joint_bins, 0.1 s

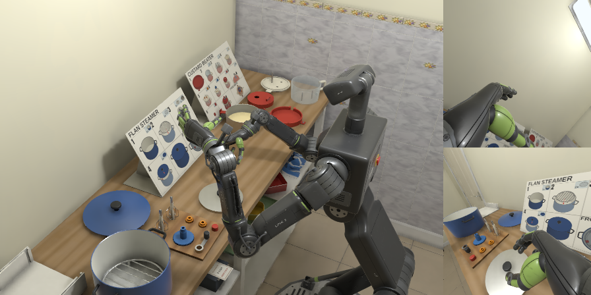R joints 32 13 -22 106 58 -76 34, 475 18 142, -25 70 -66, 93 37 3, 48, tips 15 15 124, 24 78 125, 6 78 126, -10 40 66, -22 40 60. L joints 44 39 18 117 78 -68 74, 463 266 500, 33 -94 0, -92 -32 -24, 96, tips 15 12 123, 21 -106 124, 4 -106 125, -13 -107 122, -28 -104 102. Torso joints 441. Base. Camera -245 1531 1400, 36 -73 -58, -89 -45 1

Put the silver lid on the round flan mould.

129 129 120 120 132 136 125 128 128 128 128 128 128 128 128 128 128 128 128 128 128 128 128 128 128 128 128 128 128 128 255 128 128 128 128 128 128 128 128 128 128 128 128 128 128 128 128 128 128 128
